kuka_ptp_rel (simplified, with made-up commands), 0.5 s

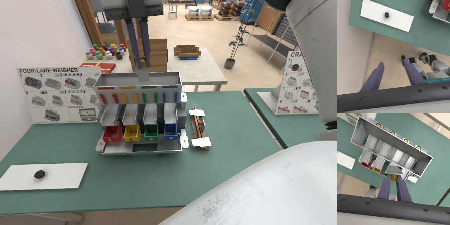R joints 123 21 -103 69 117 -101 53, 516 -141 1179, 1 -2 -100, -11 -99 2, 17. L joints 128 78 -103 125 111 -105 49, 320 335 1091, 0 0 -100, 1 -100 0, 61. Torso joints 391. Base. Head -27 46. Camera 141 -37 1361, 61 -32 -72, -46 -89 0

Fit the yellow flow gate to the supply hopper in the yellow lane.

R: PTP_REL {A1 -4.64, A2 -11.32, A3 -2.22, A4 -10.88, A5 1.12, A6 4.19, A7 16.02}
R: GRIP(11.3)
L: PTP_REL {A1 0.02, A2 -0.07, A3 0.03, A4 0.05, A5 0.05, A6 0.00, A7 0.11}
